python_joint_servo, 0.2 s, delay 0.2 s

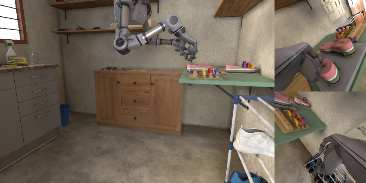R joints -3 20 125 28 -83 -6, 440 -299 1016, 0 0 -100, 94 34 0, 12, tips 15 27 108, 23 65 110, 5 44 74, -11 40 66, -27 38 59. L joints -13 47 103 81 -36 -40, 459 390 950, 27 -23 -93, -81 47 -35, 0, tips 21 -44 80, 20 -48 125, 5 -44 74, -11 -40 67, -27 -38 60. Torso joints 587. Base. Camera 461 -1401 1049, -28 94 -22, 96 29 0
right.servo_j([-0.054, 0.356, 2.184, 0.481, -1.447, -0.100])
right.gripper.move(0.012)
right.move_thumb(0.015, 0.027, 0.108)
right.move_index(0.023, 0.065, 0.110)
right.move_middle(0.005, 0.044, 0.074)
right.move_ring(-0.011, 0.040, 0.066)
right.move_little(-0.027, 0.038, 0.059)
left.servo_j([-0.227, 0.818, 1.795, 1.419, -0.634, -0.691])
left.gripper.move(0.000)
left.move_thumb(0.021, -0.044, 0.080)
left.move_index(0.020, -0.048, 0.125)
left.move_middle(0.005, -0.044, 0.074)
left.move_ring(-0.011, -0.040, 0.067)
left.move_little(-0.027, -0.038, 0.060)
torso.move(0.587)
base.move(0.000, 0.000, 0.000)

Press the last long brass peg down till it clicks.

right.servo_j([-0.056, 0.362, 2.188, 0.485, -1.448, -0.095])
right.move_little(-0.027, 0.037, 0.059)
left.servo_j([-0.222, 0.794, 1.779, 1.397, -0.647, -0.699])
left.move_thumb(0.021, -0.044, 0.081)
left.move_index(0.021, -0.050, 0.125)
left.move_little(-0.027, -0.037, 0.060)
